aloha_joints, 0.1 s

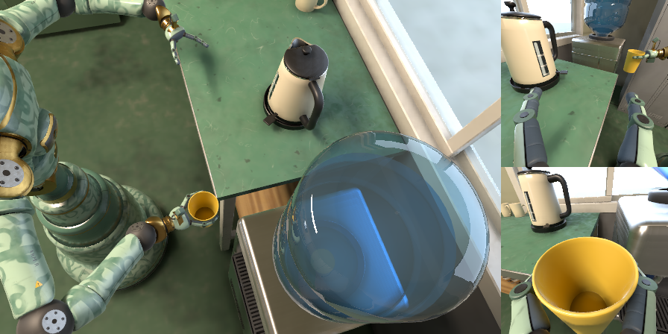R joints 52 82 -87 124 130 36 34, 414 -244 956, 95 25 -18, 25 -97 0, 61, tips 0 -36 96, 0 35 97. L joints 48 60 -49 88 -33 46 -173, 474 178 1012, 42 -89 -17, -91 -42 0, 83, tips 0 50 96, 0 -49 97. Torso joints 390. Camera 370 -518 1820, 18 37 -91, 96 -28 8
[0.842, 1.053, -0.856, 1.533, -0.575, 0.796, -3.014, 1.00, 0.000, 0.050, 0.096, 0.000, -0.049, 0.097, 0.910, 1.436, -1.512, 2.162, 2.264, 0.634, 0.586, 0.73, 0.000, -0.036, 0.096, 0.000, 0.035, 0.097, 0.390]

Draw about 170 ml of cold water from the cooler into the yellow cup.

[0.842, 1.052, -0.856, 1.532, -0.575, 0.796, -3.014, 1.00, 0.000, 0.050, 0.096, 0.000, -0.049, 0.097, 0.833, 1.437, -1.524, 2.037, 2.112, 0.686, 0.768, 0.55, 0.000, -0.025, 0.097, 0.000, 0.016, 0.096, 0.390]
